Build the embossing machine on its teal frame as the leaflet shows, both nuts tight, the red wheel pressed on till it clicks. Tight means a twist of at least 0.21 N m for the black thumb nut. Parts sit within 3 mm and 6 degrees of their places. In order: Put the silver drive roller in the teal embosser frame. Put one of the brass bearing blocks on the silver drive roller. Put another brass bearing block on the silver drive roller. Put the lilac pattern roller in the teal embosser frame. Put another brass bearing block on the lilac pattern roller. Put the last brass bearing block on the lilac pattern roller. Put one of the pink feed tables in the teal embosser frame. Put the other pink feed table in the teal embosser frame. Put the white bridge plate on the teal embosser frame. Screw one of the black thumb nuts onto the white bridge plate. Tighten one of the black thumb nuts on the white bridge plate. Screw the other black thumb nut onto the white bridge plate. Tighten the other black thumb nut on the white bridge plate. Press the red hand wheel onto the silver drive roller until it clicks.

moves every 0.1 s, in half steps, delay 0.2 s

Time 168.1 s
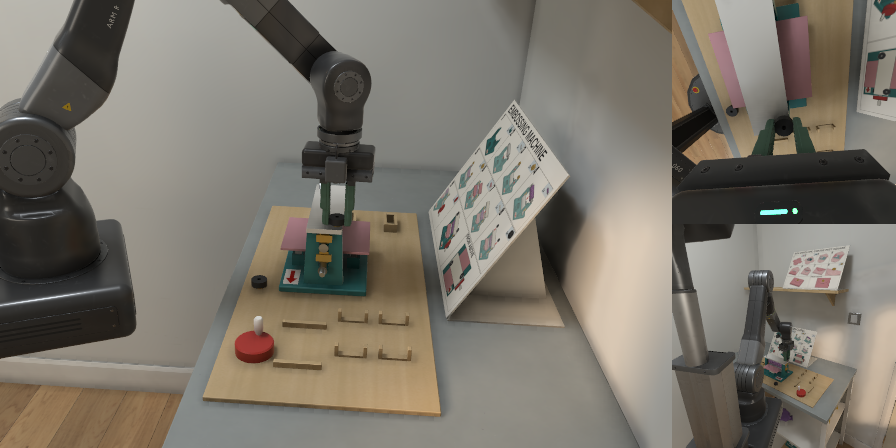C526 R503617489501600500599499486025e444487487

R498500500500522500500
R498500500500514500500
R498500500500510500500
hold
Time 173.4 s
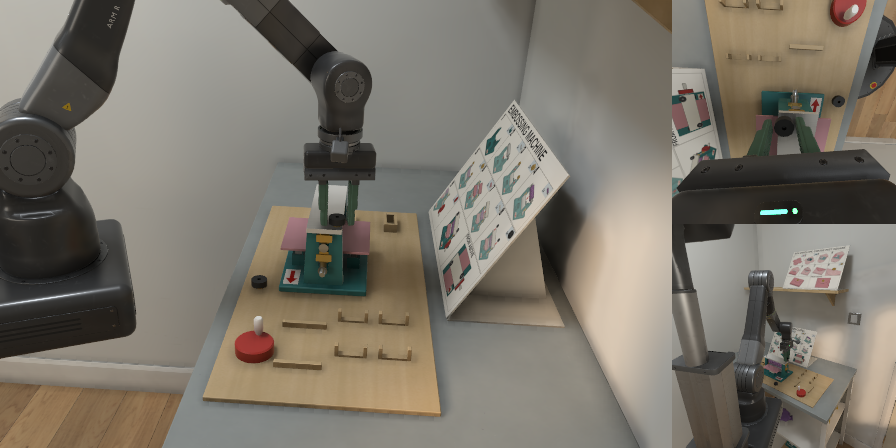C526 R503617489500600500401500483033e444487487

R498498500500480498500
hold
hold
R498500500500502500467
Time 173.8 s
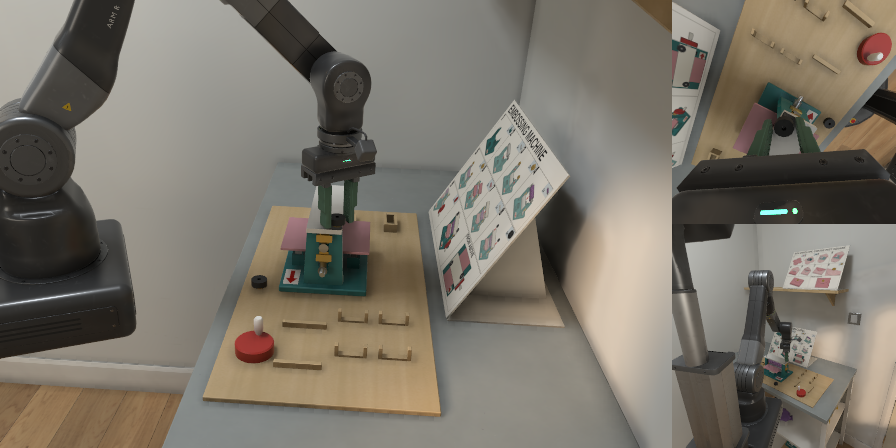C526 R503617489501600500414501449033e444487487

hold
R498498498500500500500
R498498498
R498498498500506500500
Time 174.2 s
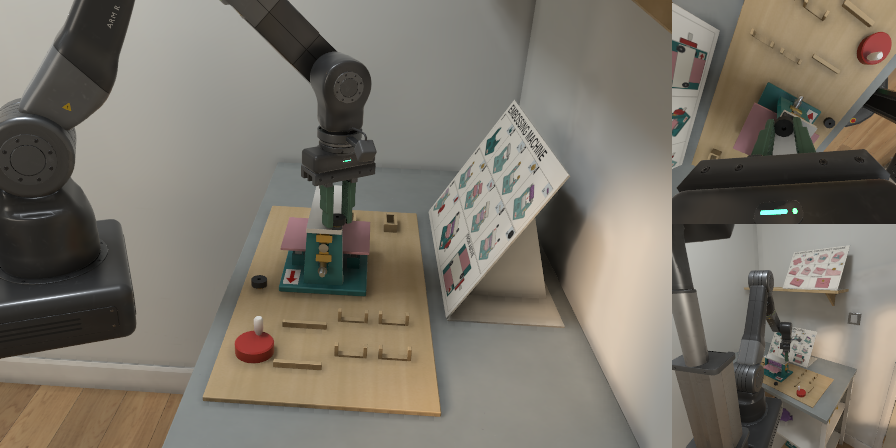C526 R503618489501600500414501450025e444487487

R498498498500540500500
R498498500500576500500
R498498500500590500500
R498498500500586500500
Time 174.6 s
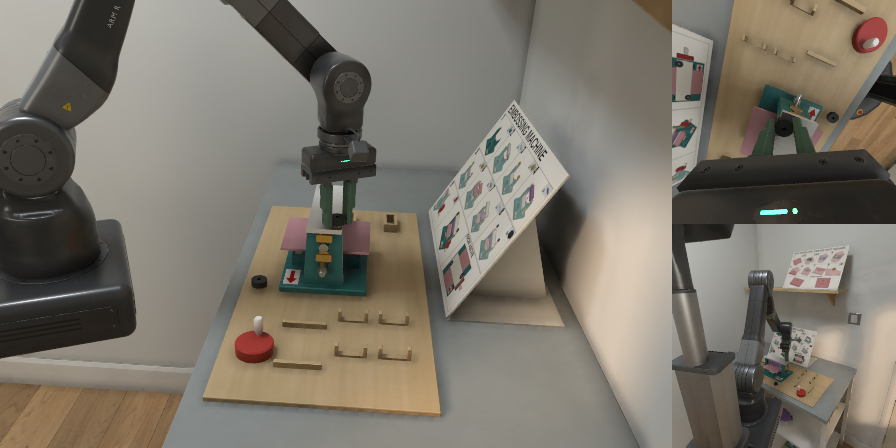C526 R503618489501600500405501469025e444487487

R498498498500560500500
R498498498500530500500
R498498498500514500500
R498498498500510500500
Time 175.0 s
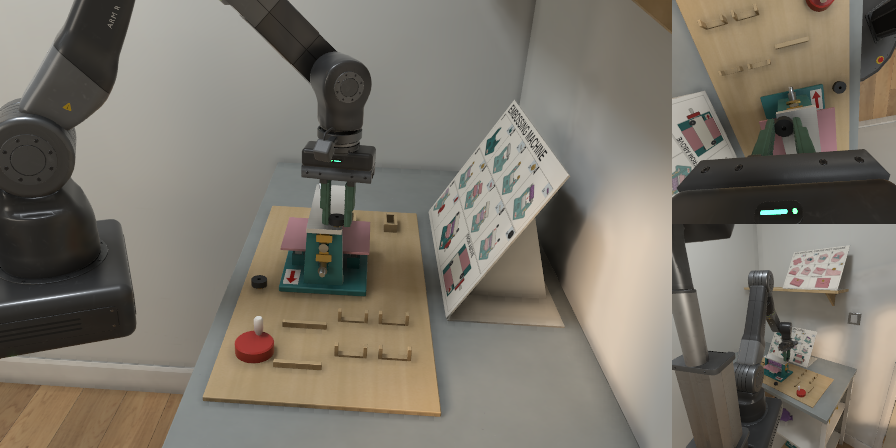C526 R503618489501600500402501521025e444487487

hold
hold
R498498500502540500500
R498498500502580500500
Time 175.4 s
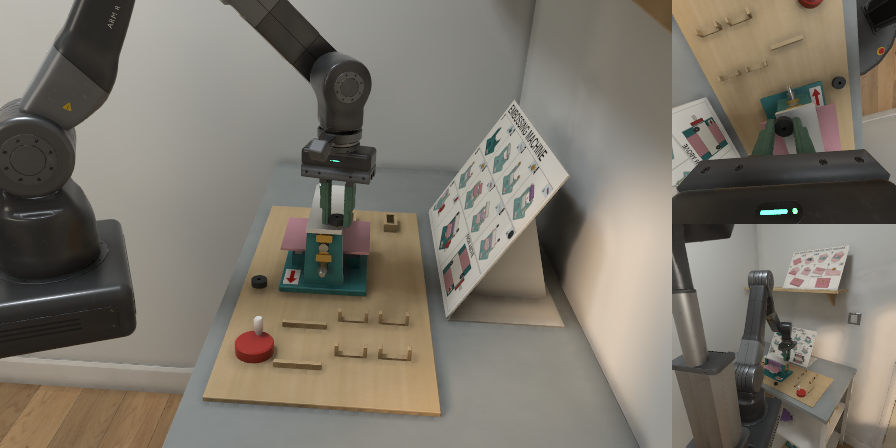C526 R503618489501600500404501527025e444487487

R498498500502592500500
R498498498502586500500
R498498498502560500500
R498498498502530500500
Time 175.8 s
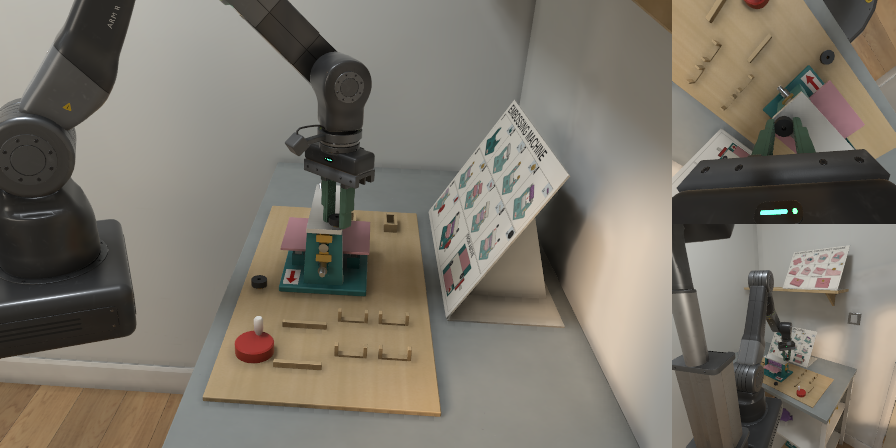C526 R503618489500600500432500574025e444487487

R498498500502514500500
R498498500502508500500
R498498500502506500500
hold
